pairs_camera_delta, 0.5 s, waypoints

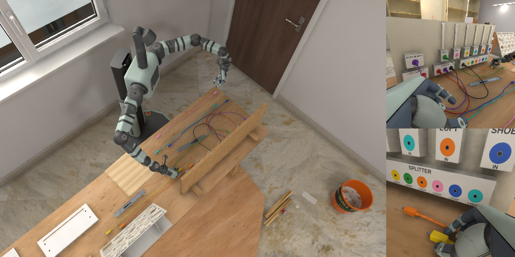R -99 295 1978, 45 -4 89, 70 64 -32, 8, tips 14 25 105, 13 53 106, 6 37 62, -8 34 56. L 169 -330 2119, -70 63 33, -51 -77 38, 15, tips 12 -20 104, 13 -59 105, 6 -36 62, -8 -34 55. Base. Camera 1892, 5 -48 -88

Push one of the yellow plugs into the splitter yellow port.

R: position x=+0 y=+0 z=+1 rotation rx=+0.1 ry=-0.1 rz=+0.2 grip=-8 thumb thumb_x=-1 thumb_y=+8 thumb_z=-2 index index_x=+1 index_y=-10 index_z=-2 middle middle_x=+0 middle_y=+0 middle_z=+0 ring ring_x=+0 ring_y=+0 ring_z=-1 | L: position x=+0 y=+0 z=+0 grip=-1 thumb thumb_x=+0 thumb_y=+0 thumb_z=+0 index index_x=+0 index_y=+0 index_z=+0 middle middle_x=+0 middle_y=+0 middle_z=+0 ring ring_x=+0 ring_y=+0 ring_z=+0 | base forward=+0 left=+0 turn_left=+0.0
